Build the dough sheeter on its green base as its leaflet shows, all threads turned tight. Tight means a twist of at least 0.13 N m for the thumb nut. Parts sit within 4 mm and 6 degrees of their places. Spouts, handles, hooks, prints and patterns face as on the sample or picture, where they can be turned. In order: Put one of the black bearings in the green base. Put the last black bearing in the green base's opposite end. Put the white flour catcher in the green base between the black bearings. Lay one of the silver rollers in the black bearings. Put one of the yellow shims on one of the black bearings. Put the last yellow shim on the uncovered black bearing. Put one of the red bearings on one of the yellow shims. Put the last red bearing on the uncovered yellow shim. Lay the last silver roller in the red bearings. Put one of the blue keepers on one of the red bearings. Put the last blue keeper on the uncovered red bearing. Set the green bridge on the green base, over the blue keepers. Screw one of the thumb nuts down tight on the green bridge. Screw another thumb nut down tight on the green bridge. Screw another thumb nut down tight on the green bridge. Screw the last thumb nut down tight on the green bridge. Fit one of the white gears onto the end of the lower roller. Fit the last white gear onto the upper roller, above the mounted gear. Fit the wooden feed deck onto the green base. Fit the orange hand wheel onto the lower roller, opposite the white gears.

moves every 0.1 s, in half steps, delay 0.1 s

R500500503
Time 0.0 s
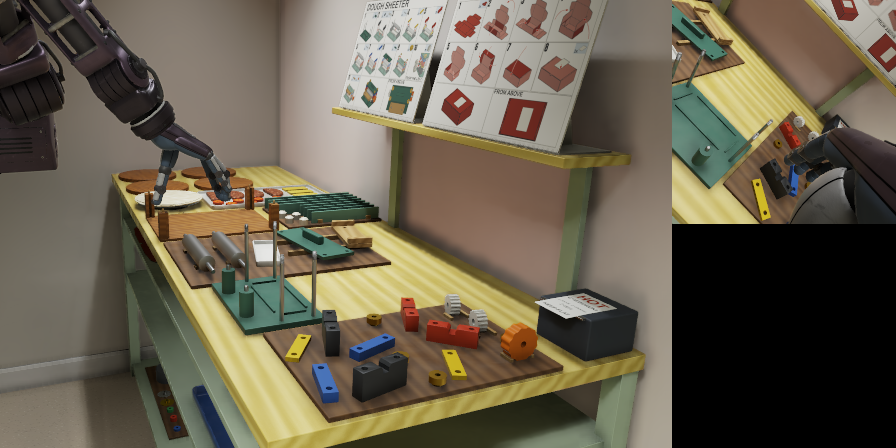C515 R443556487500600500587500550081t513490603i518589604m503590605r489590602l476588586e384462457

R506504502501502501500
R514512502506504502500
R531526504513506503500
R550542504519510506500
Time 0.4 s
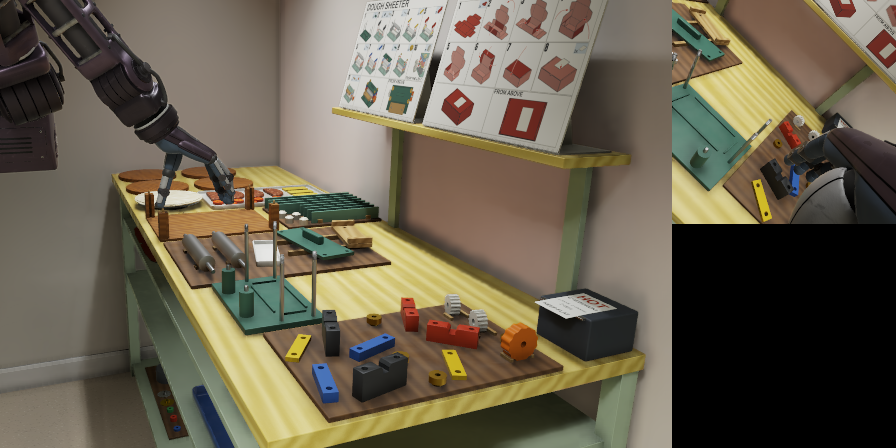C515 R445558487499600503588499548081t513490603i518589604m503590605r489590602l476588586e385463456

R567554503525514508500
R574560504529514510500
R574562504530516508500
R573560505530516508500
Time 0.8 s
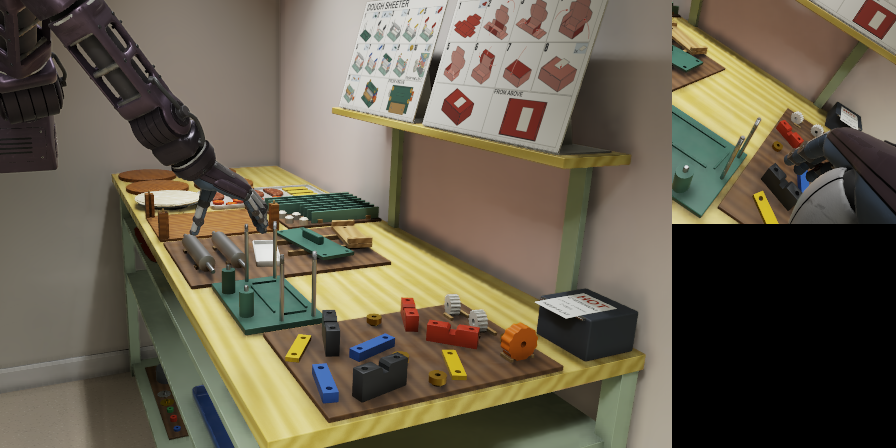C515 R458569488493597522592497540081t513490603i518589604m503590605r489590602l476588586e401474451

R571560504530516508500
R574560504529516507500
R571560504527516508500
R567556503527514508500
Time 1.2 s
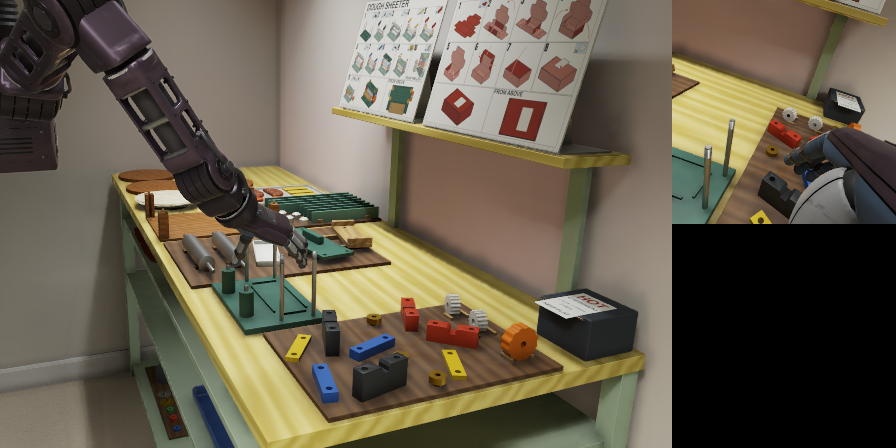C515 R474582490491589544596496528081t513490603i518589604m503590605r489590602l476588586e417489451

R553544504522512506500
R536530502514510502500
R519516503507506501500
R506504502503502500500
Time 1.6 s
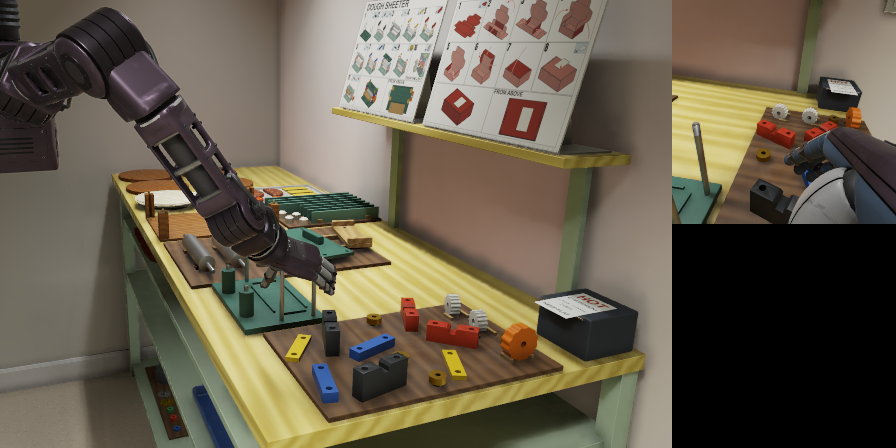C515 R484591490491582557598497520081t513490603i518589604m503590605r489590602l476588586e425504452

hold
R499498501
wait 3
R497498503
hold
hold
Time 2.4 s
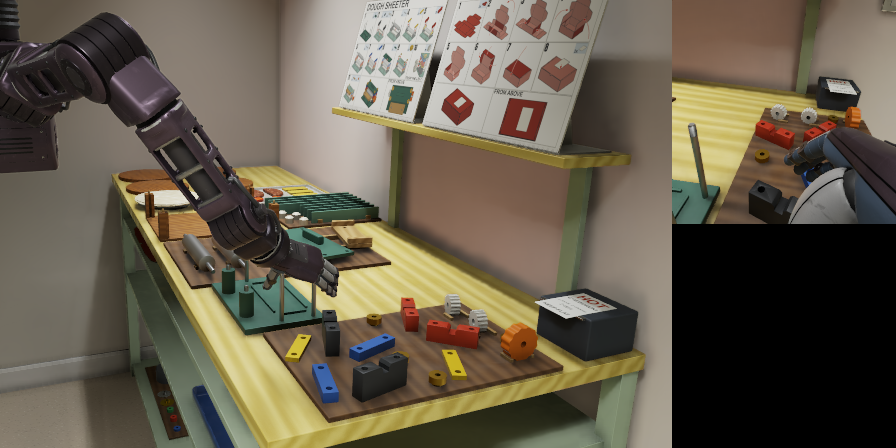C515 R484591490491582557598497520081t513490603i518589604m503590605r489590602l476588586e425505452

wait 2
Ri501500500r500491501l500498501
Rm501500500r500464495l502480506
Ri502500500m502500500r502446473l505455497
Rr502457456l506449473
Rl503468461
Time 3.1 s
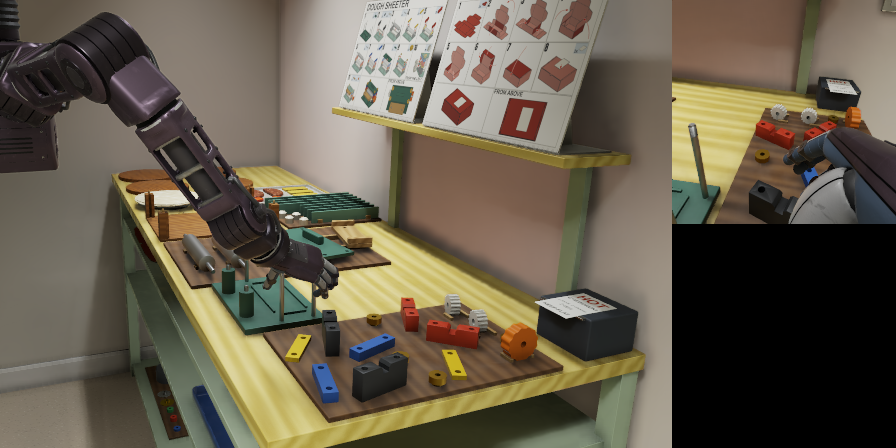C515 R484591490491582557598497520081t513490603i519589604m504590605r489553596l478565591e425505452

Rl502490471
Rl500500486
Rt500501500i500499500m500499500r500501496l501500495
R503498500500502497500t500512501i500485501m500488500
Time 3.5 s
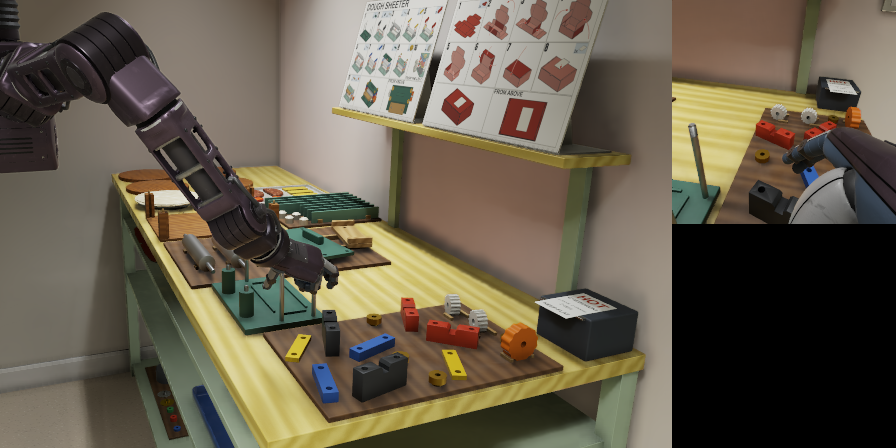C515 R484591490491582557598497520081t513489603i520589604m505590605r491533559l482533553e425505452

R514496496498506493500t500512501
R533492487493512486500t500514501i500487500m500488500r500500499
R555490477490520478500t500513500i500489500m500488500
R569490467487526475500t500513500i500490500m500488500
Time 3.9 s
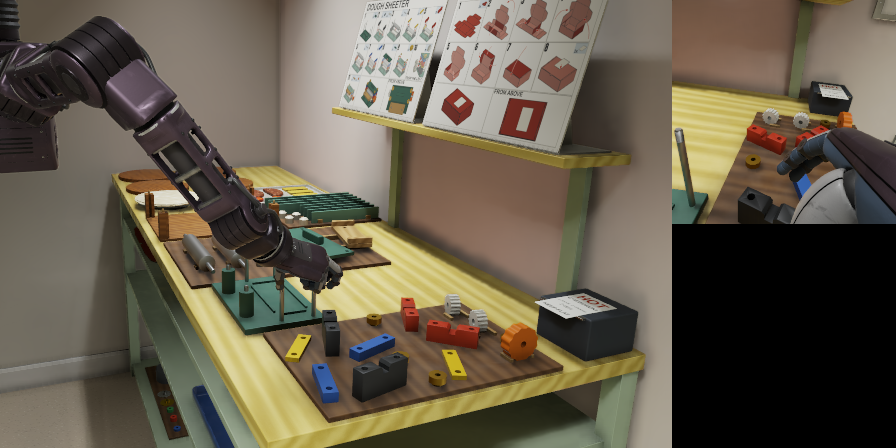C515 R488590489498583556598492516061t513502605i520574605m505578605r491534556l482533550e424507450

R574490459486530477500t500506500i500495500m500490500
R563496459488528484500t500504500i500497500
R543502460493526493500t500505499i500497499m500498499r500500499l500500499
R530506463494524500500t501521495i499489498m500492497r500500497l500500498
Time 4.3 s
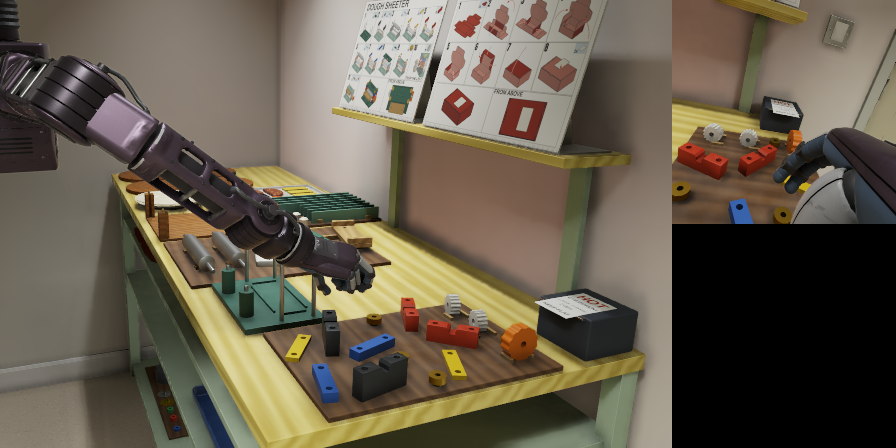C515 R504589480521586546597478498040t513512605i520565605m505565605r491534556l482533550e419519445

R525508472496520502500t500507499i500496500m500496499r500500499l500500499e487554497
R513516482501514508500t500495501i500503501m500501501r500500501l500500501e490554499
R496526499510504516500r500500501l500500501
R486534507514498520500
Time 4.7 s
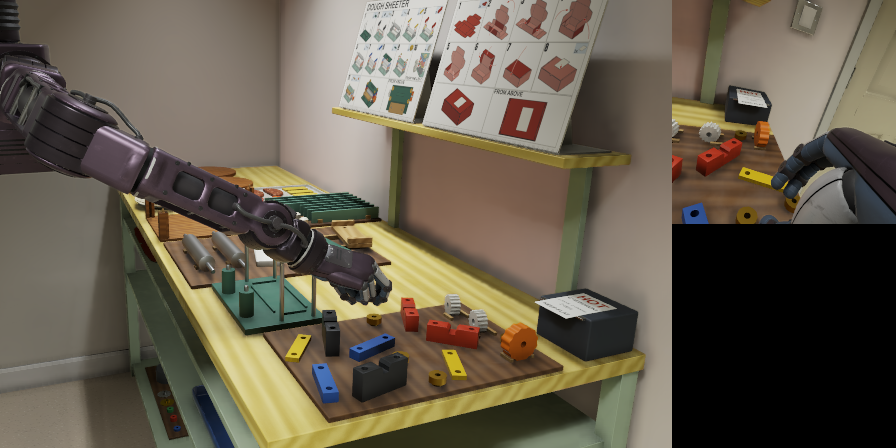C515 R509591474525588542597480484026t513522603i520560605m505561604r491534555l482533549e417529444

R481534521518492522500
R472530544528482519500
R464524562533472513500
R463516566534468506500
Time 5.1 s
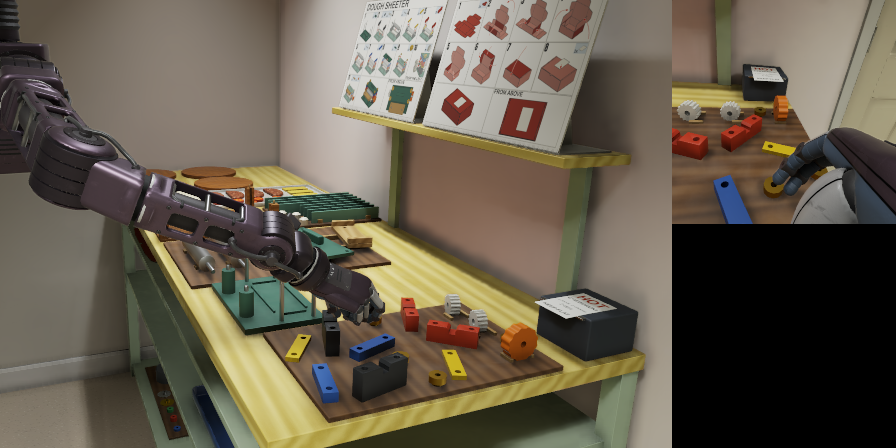C515 R505598478508583555599497489037t513515604i520564605m505564605r491534555l482533550e416540446

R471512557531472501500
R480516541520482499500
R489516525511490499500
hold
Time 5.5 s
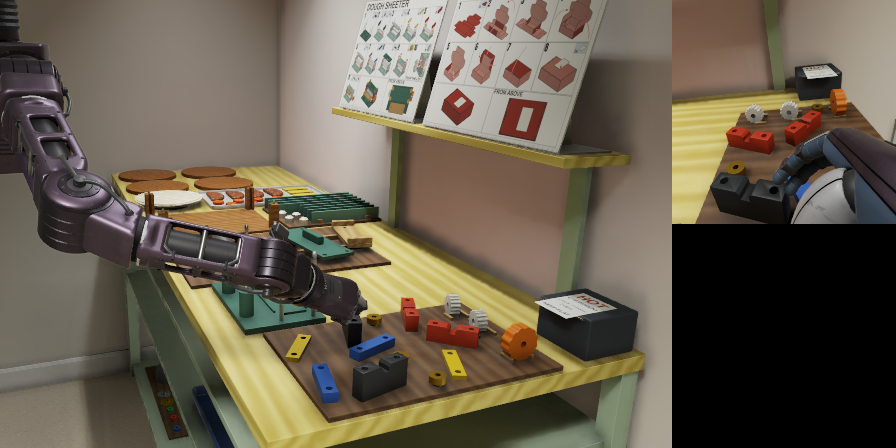C515 R498601490494569572600500508037t513514605i520564605m505564605r491534555l482533550e414554451

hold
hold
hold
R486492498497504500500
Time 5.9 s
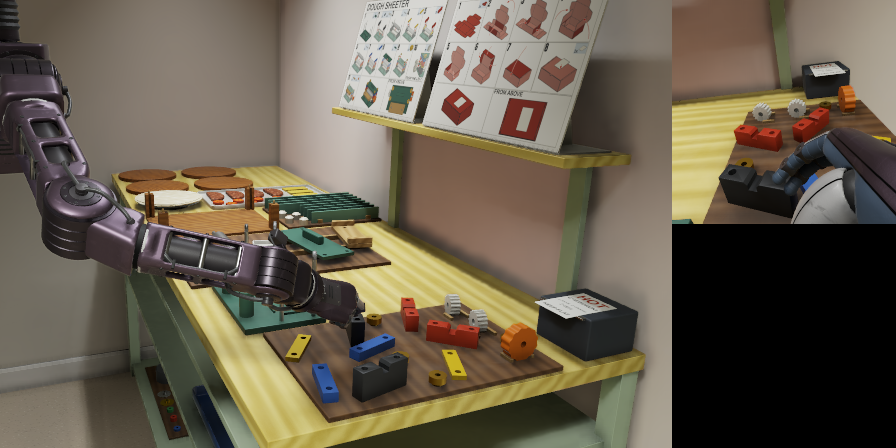C515 R498602491493568573600500509037t513514605i520564605m505564605r491534555l482533550e414556453

R470484492493506499500
R451476486490510499500e454454449
R438468483489514501500e441446446
R442468487489512501500e446450455
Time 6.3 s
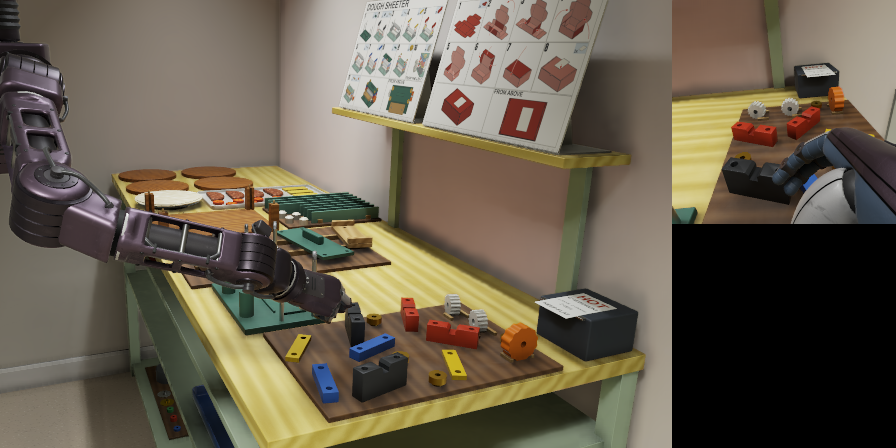C515 R491599489497572570600500503037t513514605i520564605m505564605r491534555l482533550e408550446

R455476490492508501500
R474488496494506500500
hold
hold
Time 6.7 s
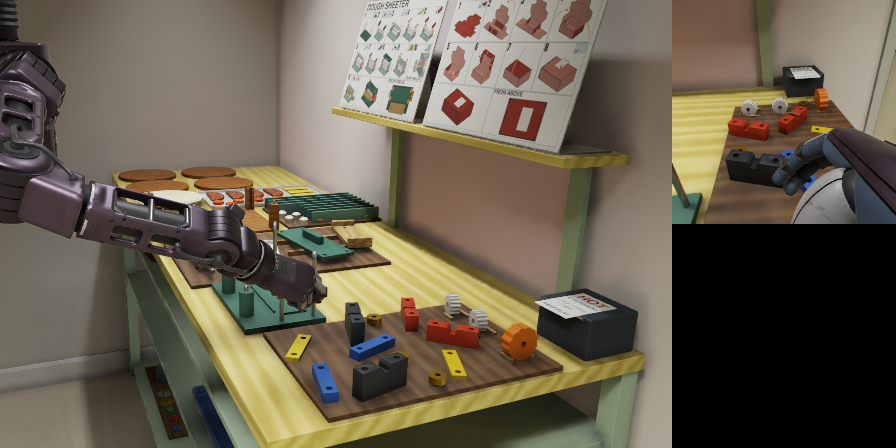C515 R483595487502576565600500497037t513514605i520564605m505564605r491534555l482533550e399541438

hold
hold
B502495505
B508485518
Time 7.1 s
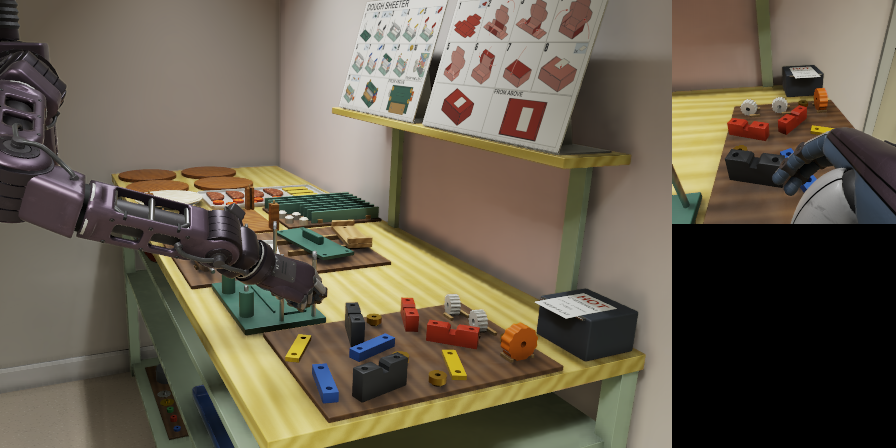C515 R483595487502576565600500497037t513514605i520564605m505564605r491534555l482533550e399541438

B515472533
B520462545
B523456552
B525454554
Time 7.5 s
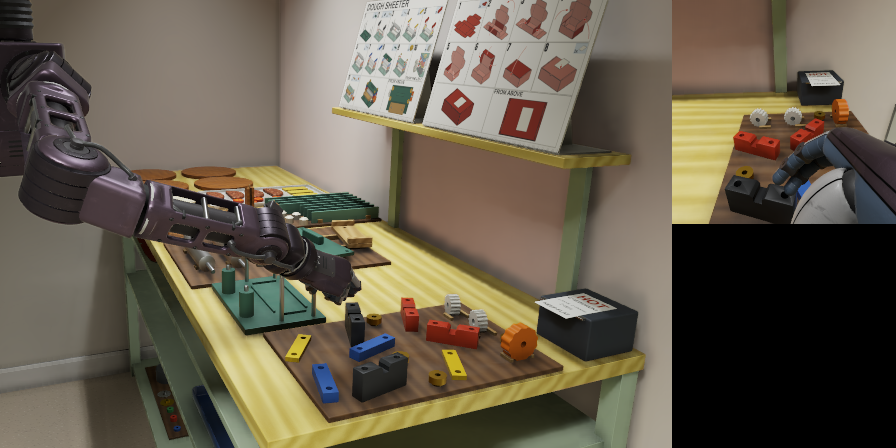C515 R500595494495575565600500507037t513514605i520564605m505564605r491534555l482533550e417541438

B523458549
B518467539
B511479526
hold
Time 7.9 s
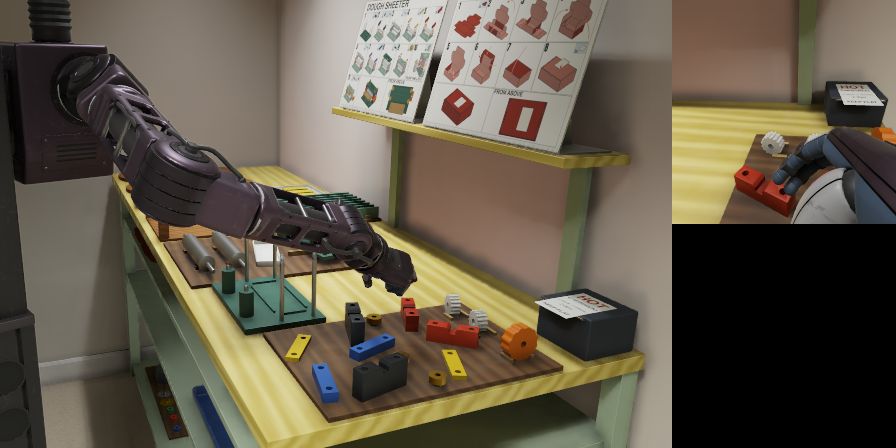C515 R521596507486575564598501521037t513514605i520564605m505564605r491534555l482533550e448541440

hold
R490494499
hold
hold
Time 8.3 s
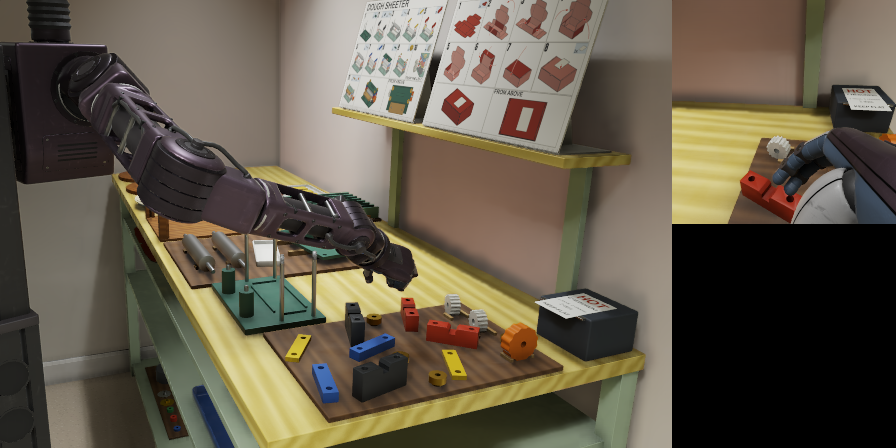C515 R520594508486576564598500522037t513514605i520564605m505564605r491534555l482533550e451540440

hold
hold
hold
hold
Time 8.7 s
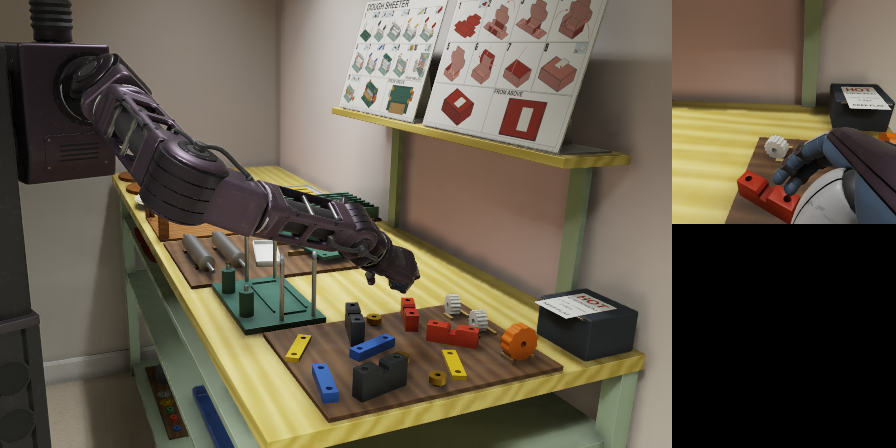C515 R521595508485576564598500522037t513514605i520564605m505564605r491534555l482533550e451541440

hold
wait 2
Re500500503
R497500503e499498504
Re500496506
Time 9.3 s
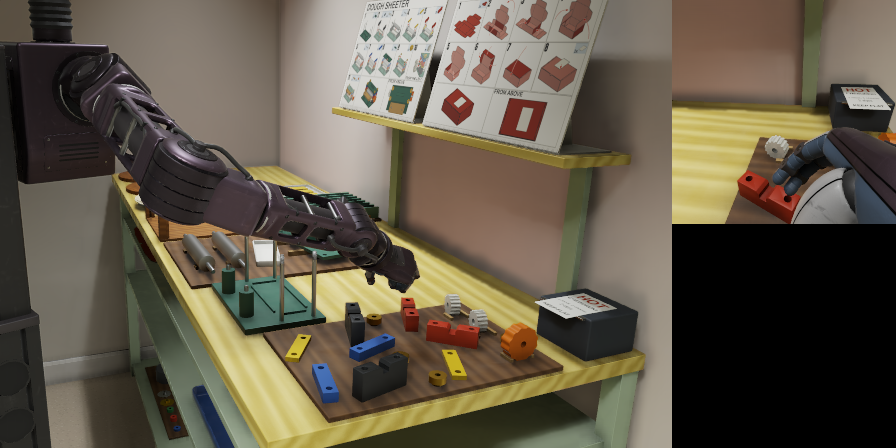C515 R521595508485576564598501522037t513514605i520564605m505564605r491534555l482533550e451541441

R499502501e499494507
Re499494510
Re497496513
Re494496513
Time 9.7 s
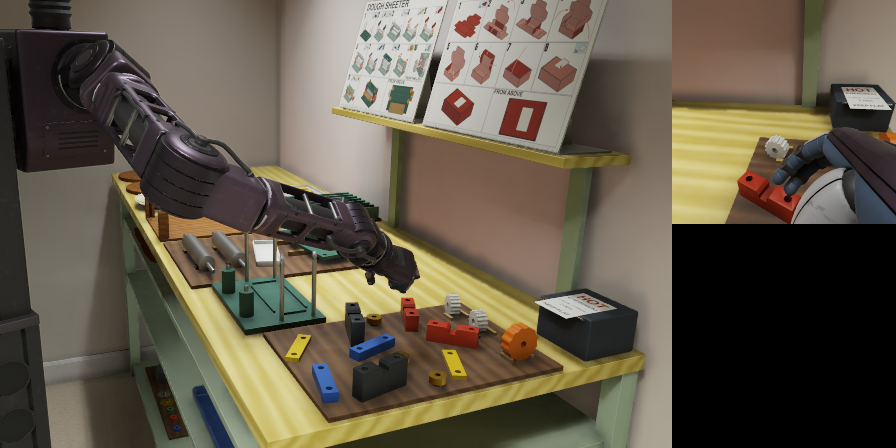C515 R521595508485575564598500522037t513514605i520564605m505564605r491534555l482533550e451539442

Re494498516
Re493498517
Re491498519
Re491498519
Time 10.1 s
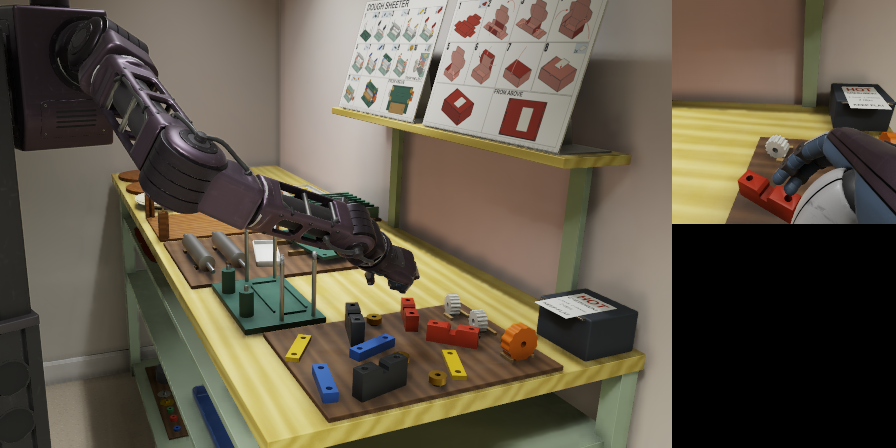C515 R521595508485575564598500522037t513514605i520564605m505564605r491534555l482533550e450538445

Re494496519
R499498501e495496517
Re494496516
R499498501e497498513
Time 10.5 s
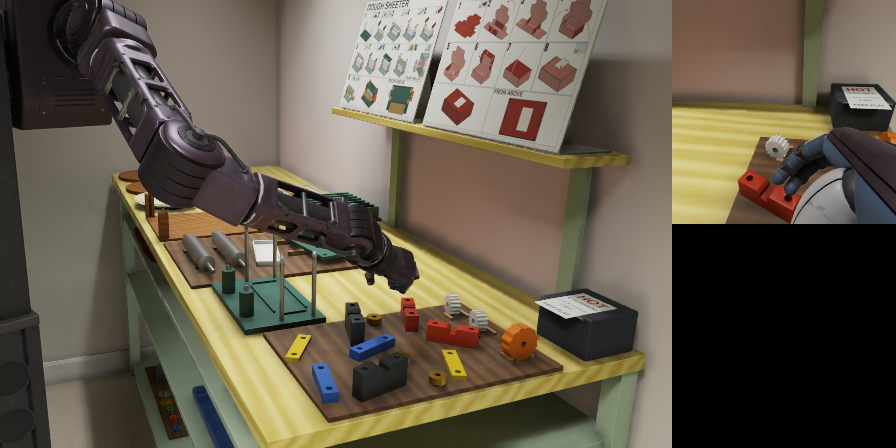C515 R521595508485575564598500522037t513514605i520564605m505564605r491534555l482533550e449537449

R499496501e498498509
hold
hold
hold
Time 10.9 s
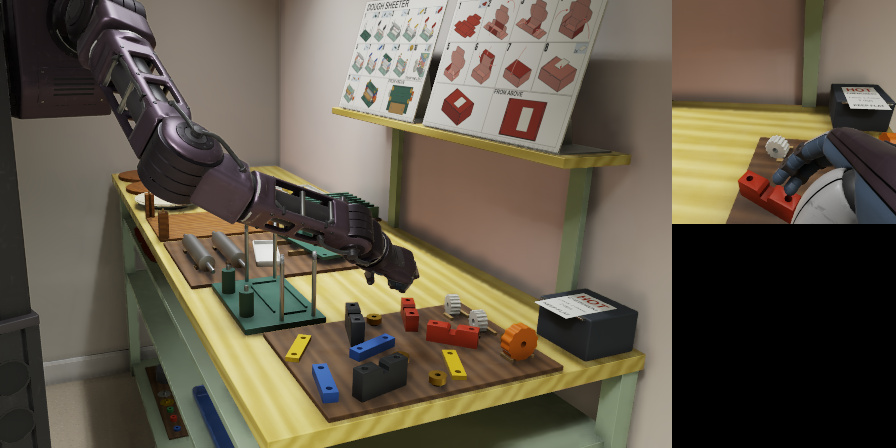C515 R521595508485575564598501522037t513514605i520564605m505564605r491534555l482533550e448536451

R487502494496504499500
R471508485493508499500
R450518472489512498500
R440524466487514497500
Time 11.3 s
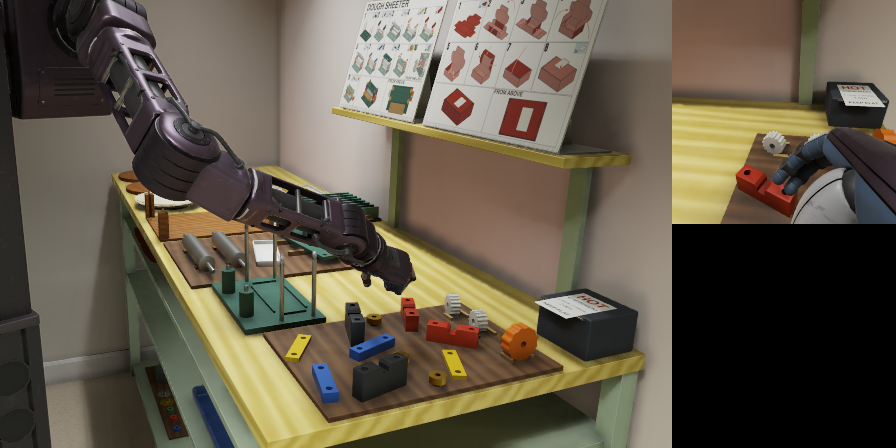C515 R518596506488577562598501519037t513514605i520564605m505564605r491534555l482533550e447534448

R447526475490512496500
R470526489493506499500
R489516498497502500500
R497504503
